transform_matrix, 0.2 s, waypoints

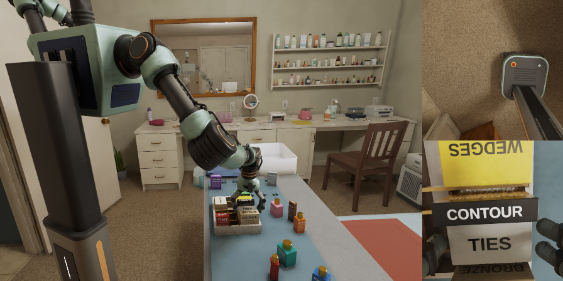R 305 -459 85, 2 2 -100, 48 -88 -1, 80, tips 0 -50 145, 12 47 147, -12 47 146. L 374 322 542, 0 0 -100, 0 -100 0, 126, tips 0 75 145, 12 -74 147, -12 -74 147. Base. Camera -466 -708 633, 84 45 -30, 46 -89 -3
right matrix: 0.875 0.483 0.023 0.305 0.483 -0.875 0.020 -0.459 0.030 -0.006 -1.000 0.085; gripper: 0.080; thumb: 0.000 -0.050 0.145; index: 0.012 0.047 0.147; middle: -0.012 0.047 0.146
left matrix: 1.000 0.000 -0.002 0.374 0.000 -1.000 -0.001 0.322 -0.002 0.001 -1.000 0.542; gripper: 0.126; thumb: 0.000 0.075 0.145; index: 0.012 -0.074 0.147; middle: -0.012 -0.074 0.147
base: 0.000 0.000 0.000

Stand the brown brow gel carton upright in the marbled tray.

right matrix: 0.875 0.484 0.023 0.305 0.484 -0.875 0.021 -0.460 0.030 -0.008 -1.000 0.113; gripper: 0.081; thumb: 0.000 -0.049 0.145; index: 0.012 0.049 0.146; middle: -0.012 0.049 0.146
left matrix: 1.000 0.000 -0.002 0.375 0.000 -1.000 -0.002 0.322 -0.002 0.002 -1.000 0.542
